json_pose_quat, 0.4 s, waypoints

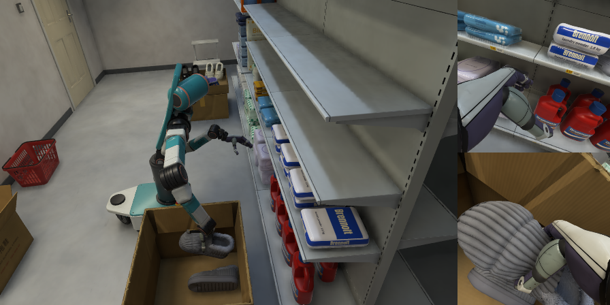R 239 -480 292, -11 -17 -98, 0 99 -17, 89, tips 16 -10 122, 20 95 121, 4 92 123, -13 92 119, -28 103 97. L 516 10 539, 45 -66 -60, -85 -52 -6, 93, tips 15 10 122, 21 -103 119, 4 -105 123, -13 -106 119, -28 -102 98. Camera 387 -1525 1559, 2 83 -56, 100 -6 -6
{"right": {"position": [0.239, -0.480, 0.292], "rotation": [0.055, -0.003, -0.995, 0.084], "gripper": 0.089, "thumb": [0.016, -0.010, 0.122], "index": [0.020, 0.095, 0.121], "middle": [0.004, 0.092, 0.123], "ring": [-0.013, 0.092, 0.119], "little": [-0.028, 0.103, 0.097]}, "left": {"position": [0.516, 0.010, 0.539], "rotation": [0.194, 0.772, -0.452, 0.402], "gripper": 0.093, "thumb": [0.015, 0.010, 0.122], "index": [0.021, -0.103, 0.119], "middle": [0.004, -0.105, 0.123], "ring": [-0.013, -0.106, 0.119], "little": [-0.028, -0.102, 0.098]}}

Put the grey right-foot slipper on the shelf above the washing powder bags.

{"right": {"position": [0.241, -0.480, 0.293], "gripper": 0.074, "thumb": [0.015, 0.012, 0.125], "index": [0.020, 0.084, 0.123], "middle": [0.004, 0.086, 0.123], "ring": [-0.012, 0.088, 0.119]}, "left": {"position": [0.516, 0.011, 0.539]}}
